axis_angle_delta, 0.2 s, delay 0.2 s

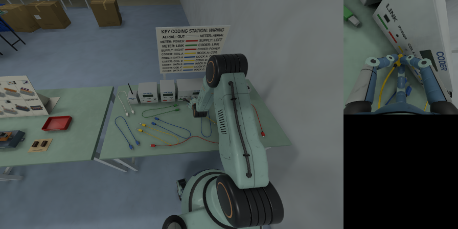R 606 -82 50, 81 -13 -57, 15 -90 41, 8, tips 0 -15 146, 5 3 142, -13 9 146. Base. Head -11 56. Camera 39 196 767, 54 -11 -83, -19 -98 0

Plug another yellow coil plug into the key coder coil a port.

position: 0.6 -0.1 0.0; gripper: 0.0; thumb: 0.0 1.3 -0.7; index: -0.6 -0.4 -0.4; middle: 1.3 -1.4 -0.9
base: 0.0 0.0 0.0
